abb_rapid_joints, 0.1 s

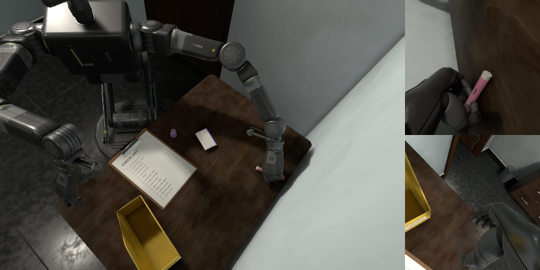R joints 111 6 -88 66 -106 96 -86, 615 0 159, -17 17 -97, 79 -56 -24, 66, tips 14 6 124, 21 87 125, 4 87 125, -13 87 121, -28 90 109. L joints -65 114 37 50 161 -28 -97, 584 675 0, 24 44 -86, -84 53 3, 3, tips 18 -33 106, 18 -58 107, 6 -44 70, -10 -40 62, -21 -39 56. Torso joints 163. Camera 850 285 903, -47 12 -88, 12 99 7
T_ROB_R: MoveAbsJ [110.8,6.4,-88.2,66.1,-105.9,96.0,-86.1], vmax, fine, tool0;
T_ROB_R: g_MoveTo 65.8;
T_ROB_R: Set_thumb [14.5,6.1,123.9];
T_ROB_R: Set_index [20.8,87.0,125.5];
T_ROB_R: Set_middle [4.0,86.9,124.8];
T_ROB_R: Set_ring [-12.7,87.4,121.4];
T_ROB_R: Set_little [-27.7,89.6,108.7];
T_ROB_L: MoveAbsJ [-65.2,114.5,37.2,49.5,160.8,-27.7,-97.4], vmax, fine, tool0;
T_ROB_L: g_MoveTo 3.2;
T_ROB_L: Set_thumb [17.8,-32.6,106.3];
T_ROB_L: Set_index [18.5,-58.0,107.4];
T_ROB_L: Set_middle [6.4,-43.6,69.7];
T_ROB_L: Set_ring [-9.7,-40.3,62.0];
T_ROB_L: Set_little [-20.8,-39.2,56.0];
Set_torso [163.1];

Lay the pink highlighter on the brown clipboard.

T_ROB_R: MoveAbsJ [110.8,6.4,-88.2,66.0,-105.9,96.0,-86.2], vmax, fine, tool0;
T_ROB_R: g_MoveTo 66.0;
T_ROB_R: Set_thumb [14.6,6.3,123.7];
T_ROB_R: Set_index [20.9,86.8,125.5];
T_ROB_R: Set_middle [4.0,86.7,124.8];
T_ROB_R: Set_ring [-12.7,87.4,121.1];
T_ROB_R: Set_little [-27.6,89.7,108.7];
T_ROB_L: MoveAbsJ [-65.4,114.5,37.2,49.4,160.9,-27.7,-97.5], vmax, fine, tool0;
T_ROB_L: g_MoveTo 0.0;
T_ROB_L: Set_thumb [18.1,-37.5,103.2];
T_ROB_L: Set_index [19.3,-51.4,104.2];
T_ROB_L: Set_middle [6.4,-43.6,66.7];
T_ROB_L: Set_ring [-9.7,-40.3,59.0];
T_ROB_L: Set_little [-20.1,-40.0,54.1];
